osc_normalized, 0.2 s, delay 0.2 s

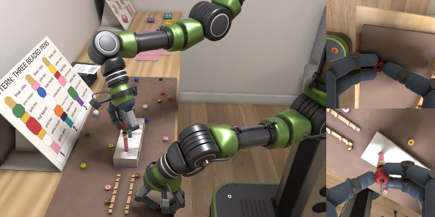R 573 197 133, -1 0 -100, 64 -77 0, 10, tips 0 -15 129, 12 12 131, -12 12 131. L 463 371 12, 7 1 -100, 100 4 7, 7, tips 0 12 130, 12 -12 131, -12 -12 130. Base. Camera 423 858 666, 5 -82 -57, -100 -6 0

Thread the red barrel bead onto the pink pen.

[0.000, 0.000, 0.000, 0.000, 0.000, 0.000, 1.00, 0.000, 0.000, 0.000, 0.000, 0.000, 0.000, 0.000, 0.000, 0.000, 0.000, 0.000, 0.000, 0.000, 0.000, 0.000, 0.93, 0.000, -0.004, -0.009, 0.000, 0.000, 0.000, 0.000, 0.000, 0.000, 0.000, 0.000, 0.000]
